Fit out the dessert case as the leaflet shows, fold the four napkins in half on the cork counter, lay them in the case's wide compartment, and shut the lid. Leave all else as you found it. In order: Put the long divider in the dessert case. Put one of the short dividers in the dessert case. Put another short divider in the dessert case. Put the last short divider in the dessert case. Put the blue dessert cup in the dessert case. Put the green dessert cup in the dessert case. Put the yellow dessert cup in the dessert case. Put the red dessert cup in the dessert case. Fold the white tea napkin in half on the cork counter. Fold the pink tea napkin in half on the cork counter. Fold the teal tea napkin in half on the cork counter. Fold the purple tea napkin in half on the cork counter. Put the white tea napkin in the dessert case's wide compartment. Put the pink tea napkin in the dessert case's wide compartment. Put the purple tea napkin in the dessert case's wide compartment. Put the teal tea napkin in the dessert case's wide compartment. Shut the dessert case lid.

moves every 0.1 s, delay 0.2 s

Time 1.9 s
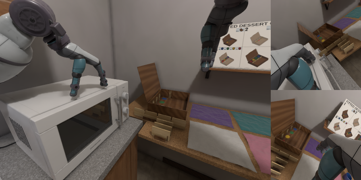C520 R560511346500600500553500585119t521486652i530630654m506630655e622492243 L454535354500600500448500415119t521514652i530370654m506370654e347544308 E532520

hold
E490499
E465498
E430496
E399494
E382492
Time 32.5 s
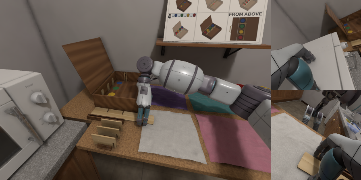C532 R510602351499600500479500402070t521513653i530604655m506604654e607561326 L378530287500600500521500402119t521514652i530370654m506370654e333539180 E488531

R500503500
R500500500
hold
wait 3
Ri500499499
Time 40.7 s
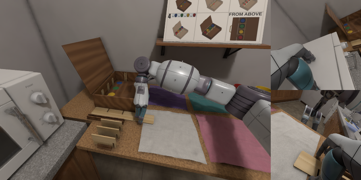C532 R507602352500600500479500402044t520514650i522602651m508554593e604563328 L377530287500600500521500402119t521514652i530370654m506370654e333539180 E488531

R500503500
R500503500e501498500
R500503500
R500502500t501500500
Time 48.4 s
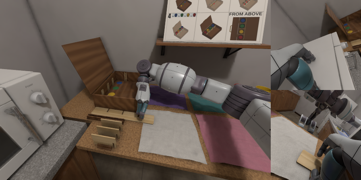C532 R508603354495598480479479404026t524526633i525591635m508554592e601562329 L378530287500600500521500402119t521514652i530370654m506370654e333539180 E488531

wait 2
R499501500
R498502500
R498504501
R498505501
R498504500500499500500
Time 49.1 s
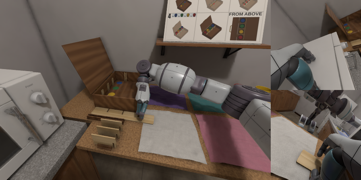C532 R508604354496598480479479405026t524526633i525591635m508554592e601563329 L378530287500600500521500402119t521514652i530370654m506370654e333539180 E488531

R499503500
R500502500
R500502500
R500502500
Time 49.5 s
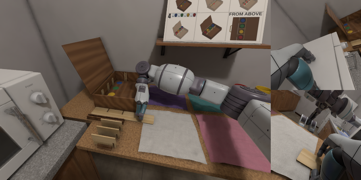C532 R507605354496598479480479404026t524526633i525591635m508554592e600564329 L378530287500600500521500402119t521514652i530370654m506370654e333539180 E488531

R500502500
R500503500
hold
R500503500
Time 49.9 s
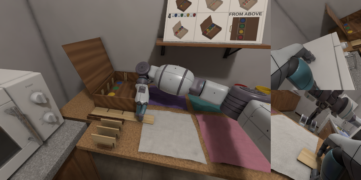C532 R507606354496598479480479404026t524526633i525591635m508554592e600564329 L378530287500600500521500402119t521514652i530370654m506370654e333539180 E488531

hold
R500500500
hold
hold
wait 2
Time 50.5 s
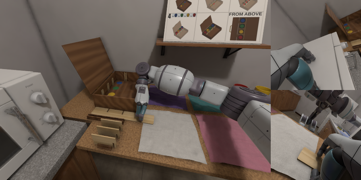C532 R507607354496598480480479404026t524526633i525591635m508554592e600564329 L378530287500600500521500402119t521514652i530370654m506370654e333539180 E488531

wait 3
R500501499
hold
R499501498
hold
R499501498t499500500
R499501498
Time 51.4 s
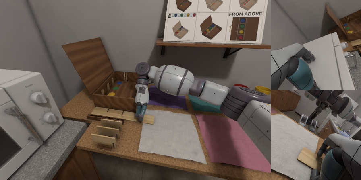C532 R507607354496598480480479404026t524526633i525591635m508554592e600564329 L378530287500600500521500402119t521514652i530370654m506370654e333539180 E488531

R499501497
Rt499500501
R500501498
R500501498
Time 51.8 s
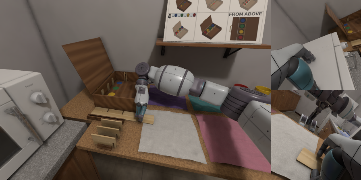C532 R507607353496598480480479404026t524526633i525591635m508554592e600565329 L378530287500600500521500402119t521514652i530370654m506370654e333539180 E488531

R499501498
R499501498
R499501498t501500500
R499501498
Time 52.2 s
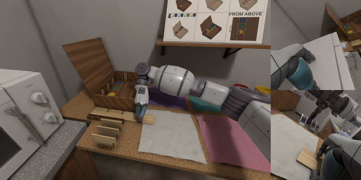C532 R507607352496598480480479404027t524525634i525591635m508554592e601565329 L377530287500600500521500402119t521514652i530370654m506370654e333539180 E488531

R499502498
R500501498t500500499
R500501497t500501499
hold
hold
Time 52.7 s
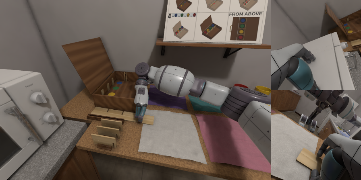C532 R507607351496598480480479404027t524525634i525591635m508554592e601565328 L378530287500600500521500402119t521514652i530370654m506370654e333539180 E488531

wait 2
R499500498t501502499
R499499498t501503499
R500498498
R500498498
R500497498
R500497498t500504498
R500497498
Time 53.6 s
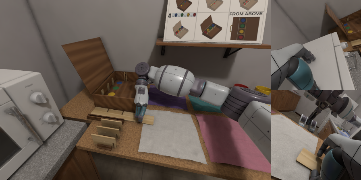C532 R507606351496598480480479404028t524524634i525591635m508554592e601565328 L378530287500600500521500402119t521514652i530370654m506370654e333539180 E488531

R500497498
R500496498
R500496498
R500496498
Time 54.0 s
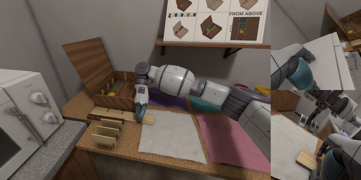C532 R507605351496598479480479404027t524525634i525591635m508554592e601565328 L378530287500600500521500402119t521514652i530370654m506370654e333539180 E488531

R499497498t500504497
R499496498
Rt500504498
R500496498
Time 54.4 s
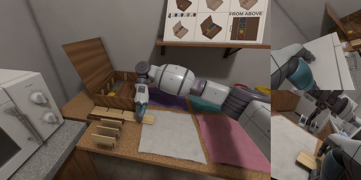C532 R507604351496598479480479404027t524525633i525591635m508554592e601564328 L378530287500600500521500402119t521514652i530370654m506370654e333539180 E488531

R500497498
R500497498
Rt499503499
R500498498
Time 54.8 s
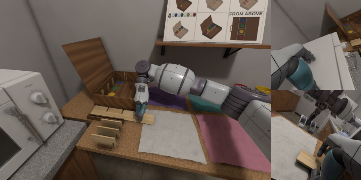C532 R507603352496598479480479404026t524526633i525591635m508554592e601564329 L378530287500600500521500402119t521514652i530370654m506370654e333539180 E488531

hold
hold
hold
R499499498t500502500
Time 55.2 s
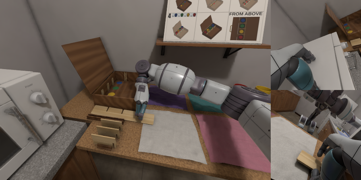C532 R507603352496598480480479404025t524527633i525591635m508554592e601564328 L378530287500600500521500402119t521514652i530370654m506370654e333539180 E488531

R499498498
R499497498
R499496498
Rt500502499
R499497498
R499497497
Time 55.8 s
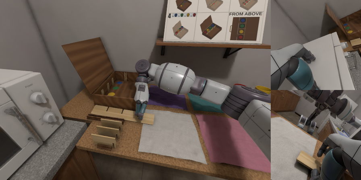C532 R507602351496598479480479404026t524526633i525591635m508554592e601563329 L378530287500600500521500402119t521514652i530370654m506370654e333539180 E488531

R499497497t499501500
R499497498
R499497498
R499497498
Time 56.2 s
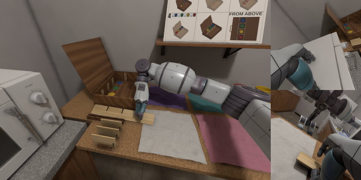C532 R506601351496598480480479404026t524526633i525591635m508554592e601563329 L377530287500600500521500402119t521514652i530370654m506370654e333539180 E488531

R499498498
R500498498
R500497498
hold
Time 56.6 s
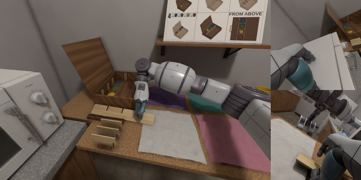C532 R506600351496598480480479404026t524526633i525591635m508554592e601563329 L377530287500600500521500402119t521514652i530370654m506370654e333539180 E488531

R499499499t500500499
hold
hold
hold
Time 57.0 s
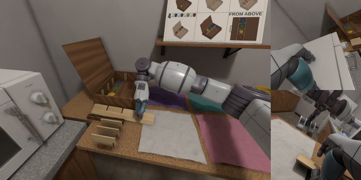C532 R506599350496598480480479404026t524526633i525591635m508554592e601563329 L378530287500600500521500402119t521514652i530370654m506370654e333539180 E488531

R500500499t500500501
R500499498
R500499498
R499499497
R499498497
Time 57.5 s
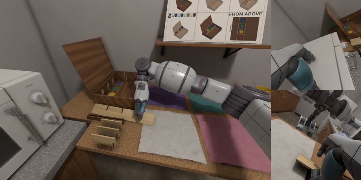C532 R506599350496598480480479404026t524526633i525591635m508554592e601563329 L377530287500600500521500402119t521514652i530370654m506370654e333539180 E488531

hold
R499499498
R499499497
R499498497500500500500
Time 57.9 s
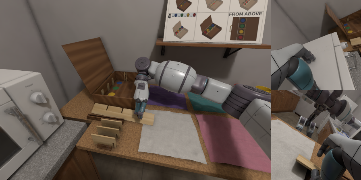C532 R506598349496598480480479404026t524526633i525591635m508554592e601562329 L378530287500600500521500402119t521514652i530370654m506370654e333539180 E488531

hold
R499499498t499500500
R499499497
R499498497
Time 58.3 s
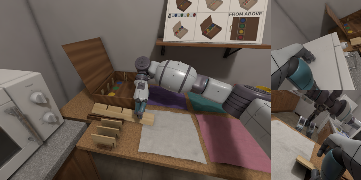C532 R506598349496598480479479404026t525526633i525591635m508554592e602562329 L378530287500600500521500402119t521514652i530370654m506370654e333539180 E488531

hold
R499499498
hold
hold
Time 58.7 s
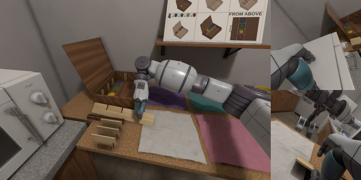C532 R506597348496598480480479404027t524525633i525591635m508554592e602562329 L378530287500600500521500402119t521514652i530370654m506370654e333539180 E488531

R500501500
R500501499t499501499
R500500498
R499499498
R499499498
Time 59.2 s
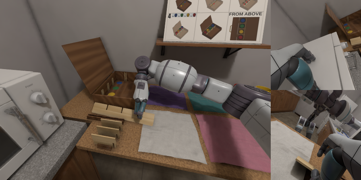C532 R506597347496598480480479404026t524526633i525591635m508554592e602562329 L378530287500600500521500402119t521514652i530370654m506370654e333539180 E488531

R499499498
R499499497t500500501
R499499497
R499499497
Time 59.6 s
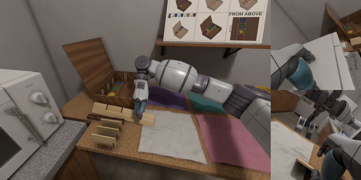C532 R505596347496598480480479404026t524526632i525591635m508554592e602562328 L377530287500600500521500402119t521514652i530370654m506370654e333539180 E488531

hold
R499500497
R499499497
hold
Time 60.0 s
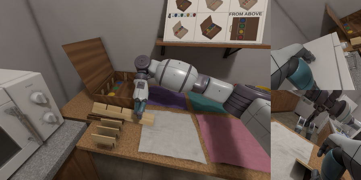C532 R505595346496598480480479404026t524526633i525591635m508554592e602562328 L377530287500600500521500402119t521514652i530370654m506370654e333539180 E488531

R499500498
R499500498
R499500498t501500501
hold
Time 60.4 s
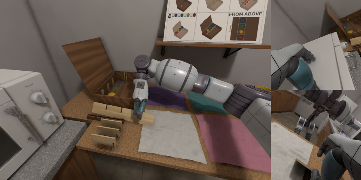C532 R505595345496598480480479404026t524526633i525591635m508554592e602562328 L378530287500600500521500402119t521514652i530370654m506370654e333539180 E488531

hold
hold
R500501499
R500501498
R499500497
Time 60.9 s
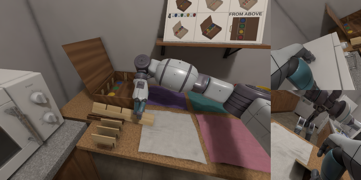C532 R505594345496598480480479404026t524526633i525591635m508554592e602562328 L378530287500600500521500402119t521514652i530370654m506370654e333539180 E488531

Rt501500500
R499500497
hold
R499500497t500499500
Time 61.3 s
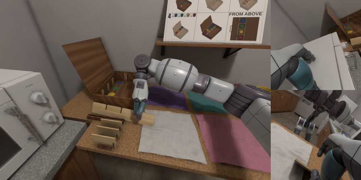C532 R504594344496598480480479404026t524526633i525591635m508554592e602562328 L378530287500600500521500402119t521514652i530370654m506370654e333539180 E488531

hold
R500500497
R500500497
R499500497t501500501
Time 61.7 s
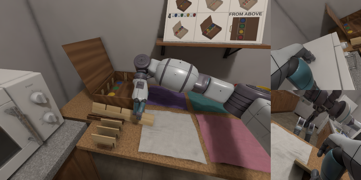C532 R504594343496598480480479404027t524525633i525591635m508554592e603562328 L378530287500600500521500402119t521514652i530370654m506370654e333539180 E488531

R499501498
R499501498
R499501498
R500501498
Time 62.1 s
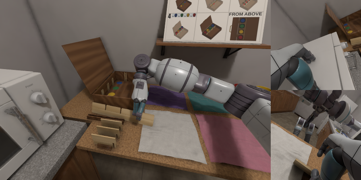C532 R504593342496598480480479404026t524526633i525591635m508554592e603562328 L378530287500600500521500402119t521514652i530370654m506370654e333539180 E488531

R500501499
hold
hold
hold
R500501499
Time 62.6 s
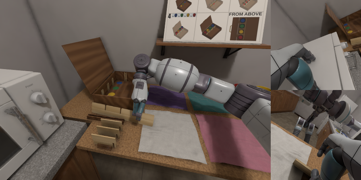C532 R504593342496598480480479404026t524526633i525591635m508554592e603562328 L378530287500600500521500402119t521514652i530370654m506370654e333539180 E488531

R500501498
R499501498
R499501497
hold
R500501497t500499501
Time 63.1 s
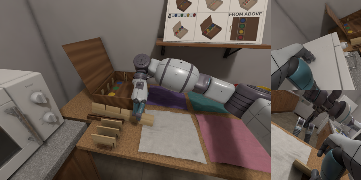C532 R504593341496598480480479404026t525526633i525591635m508554592e603562328 L378530287500600500521500402119t521514652i530370654m506370654e333539180 E488531

R500500497
hold
R499501498
R499501497
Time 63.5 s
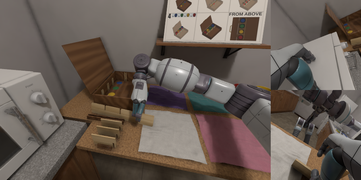C532 R503592340496598480480480404026t524526633i525591635m508554592e603562328 L378530287500600500521500402119t521514652i530370654m506370654e333539180 E488531

hold
hold
hold
hold
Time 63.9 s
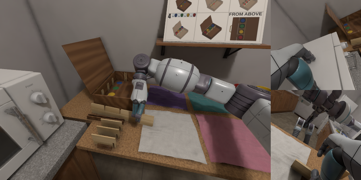C532 R503592339496598480480480404027t524525633i525591635m508554592e603562328 L378530287500600500521500402119t521514652i530370654m506370654e333539180 E488531

R500501499
R500501498
R499501498
R499501498
R499501497
R499501497
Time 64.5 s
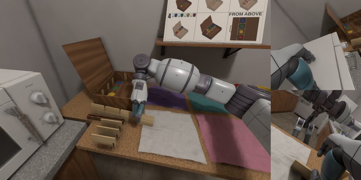C532 R503592339496598480480479404027t524525634i525591635m508554592e603562328 L378530287500600500521500402119t521514652i530370654m506370654e333539180 E488531

R499501497t501500500
hold
R500502498
R500501498
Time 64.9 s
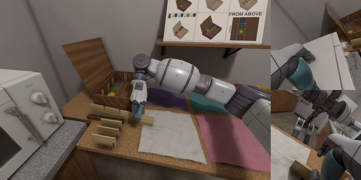C532 R503592338496598480480480404026t524526633i525591635m508554592e604562328 L378530287500600500521500402119t521514652i530370654m506370654e333539180 E488531

hold
hold
hold
R500500500
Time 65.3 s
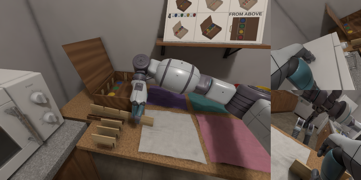C532 R503592337496598480480479404026t524526633i525591635m508554592e604562328 L378530287500600500521500402119t521514652i530370654m506370654e333539180 E488531

R500499500
Rt500499501
R500499500
R500498500
R500496500
R500494500
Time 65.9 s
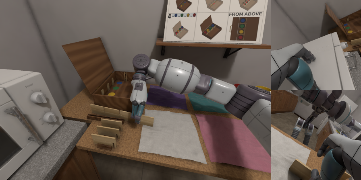C532 R503592337496598480480479404027t525525634i525591635m508554592e604562328 L378530287500600500521500402119t521514652i530370654m506370654e333539180 E488531

R500492499t500500499
R499490499
R499488498
R499487499
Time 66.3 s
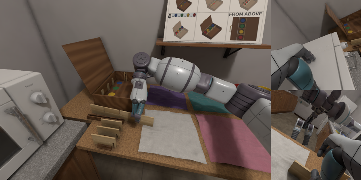C532 R503589337496598480480479404027t525525634i525591635m508554592e604561328 L378530287500600500521500402119t521514652i530370654m506370654e333539180 E488531

R500487498
R500487498
R500488498e500492501
R500492499
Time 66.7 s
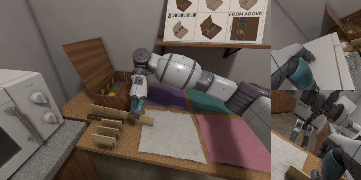C532 R502584336496598480480479404027t525525633i525591635m508554592e603559328 L378530287500600500521500402119t521514652i530370654m506370654e333539180 E488531

R500497500
hold
hold
Rt500500502i500501503m500500502
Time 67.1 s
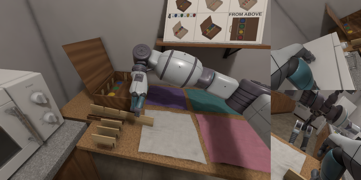C532 R502581336496598480480479404027t525525633i525591635m508554592e603557329 L377530287500600500521500402119t521514652i530370654m506370654e333539180 E488531

Rt500494510i500509512m499501514
Rt501480519i501524519m498513539
Rt499469517i503531515m498548555
Rt500468508i505524506m498572545
Rt497480501m499562522
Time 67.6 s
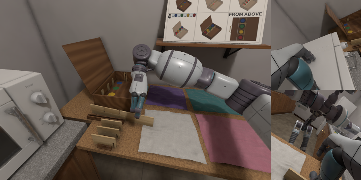C532 R502581336496598480480479404040t525518644i524602648m508555610e603557329 L377530287500600500521500402119t521514652i530370654m506370654e333539180 E488531

Rt497491499i503506499m500529503
Rm500511499
hold
Rt500505501i500492501m500497500
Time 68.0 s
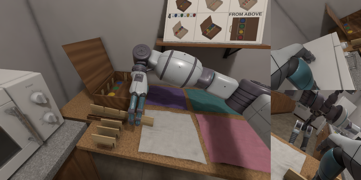C532 R502581336496598480480479404119t522487652i529627654m506626655e603557329 L377530287500600500521500402119t521514652i530370654m506370654e333539180 E488531

R499499501501501501500t500508501i500489501m500491500
R498497502502501502500t500510501i500487501m500488500
R497495503503501504500t500510500i500490500m500489500
R495494503503502505500t500511500i500490500m500489500
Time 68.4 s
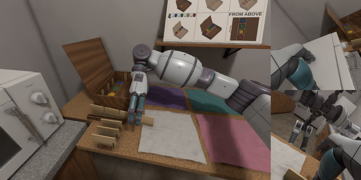C532 R502581336495598480479479404111t522491653i530622655m506625654e603557329 L378530287500600500521500402119t521514652i530370654m506370654e333539180 E488531

R495493503504502505500t500511500i500489500m500489500
R495493503504502505500t500511500i500489500m500489500
R495493503504502505500t500511500i500489500m500489500
R495494504504502505500t500511500i500489500m500489500
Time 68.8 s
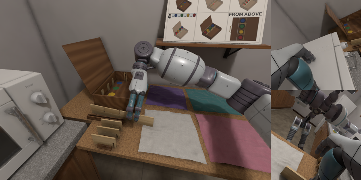C532 R500579337489598485478482404084t522505653i530608655m506610654e604557328 L377530287500600500521500402119t521514652i530370654m506370654e333539180 E488531

R496493504504502505500t500510500i500489500m500489500
R496493503503502505500t500510500i500489500m500489500
R495493503503502505500t500509500i500489500m500489500
R494495504504502505500t500509500i500489500m500489500
